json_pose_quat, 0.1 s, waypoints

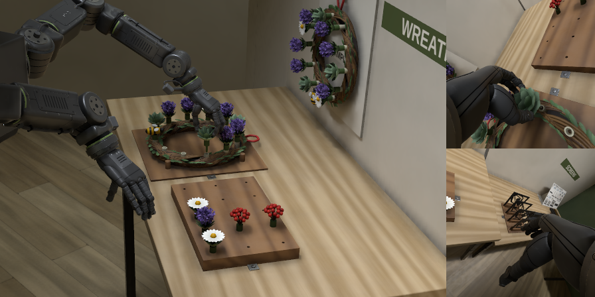R 499 -33 207, -1 0 -100, 100 -7 0, 81, tips 13 -10 103, 18 89 104, 3 90 105, -11 90 102, -24 88 86. L 360 580 92, 0 -1 -100, -100 -8 0, 41, tips 11 -12 105, 20 -66 105, 3 -65 105, -8 -36 47, -19 -35 43. Base. Camera 1197 -1110 957, -38 82 -44, 90 43 3
{"right": {"position": [0.499, -0.033, 0.207], "rotation": [0.000, -0.732, -0.681, 0.003], "gripper": 0.081, "thumb": [0.013, -0.010, 0.103], "index": [0.018, 0.089, 0.104], "middle": [0.003, 0.090, 0.105], "ring": [-0.011, 0.090, 0.102], "little": [-0.024, 0.088, 0.086]}, "left": {"position": [0.360, 0.580, 0.092], "rotation": [0.003, 0.736, -0.677, 0.001], "gripper": 0.041, "thumb": [0.011, -0.012, 0.105], "index": [0.020, -0.066, 0.105], "middle": [0.003, -0.065, 0.105], "ring": [-0.008, -0.036, 0.047], "little": [-0.019, -0.035, 0.043]}, "base": [0.000, 0.000, 0.000]}

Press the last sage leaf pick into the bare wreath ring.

{"right": {"position": [0.499, -0.034, 0.207], "rotation": [0.002, -0.731, -0.683, 0.001]}, "left": {"position": [0.360, 0.579, 0.073], "rotation": [0.004, 0.737, -0.676, 0.001], "gripper": 0.026, "thumb": [0.017, -0.059, 0.084], "index": [0.017, -0.040, 0.098], "middle": [0.004, -0.041, 0.096], "little": [-0.018, -0.035, 0.043]}}
